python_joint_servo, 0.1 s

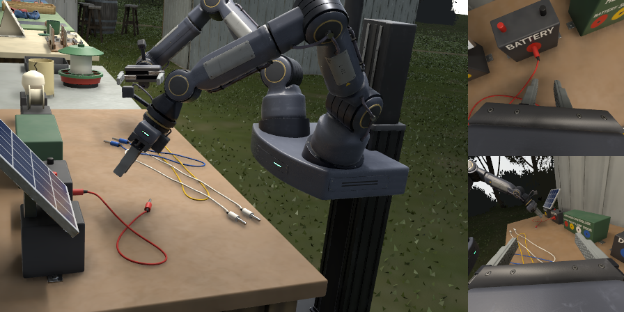R joints 48 40 9 86 56 88 49, 489 -316 188, 36 93 -7, 93 -36 -8, 110. L joints 17 43 22 90 124 -26 9, 635 205 97, 52 -13 -84, -42 -90 -12, 30. Torso joints 512. Base. Camera 858 1315 502, -38 -87 -30, -92 37 9
right.servo_j([0.843, 0.703, 0.161, 1.505, 0.981, 1.529, 0.854])
right.gripper.move(0.110)
left.servo_j([0.292, 0.743, 0.379, 1.572, 2.159, -0.455, 0.159])
left.gripper.move(0.030)
torso.move(0.512)
base.move(0.000, 0.000, 0.000)

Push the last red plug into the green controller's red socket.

left.servo_j([0.438, 0.773, 0.539, 1.558, 2.225, -0.508, -0.133])
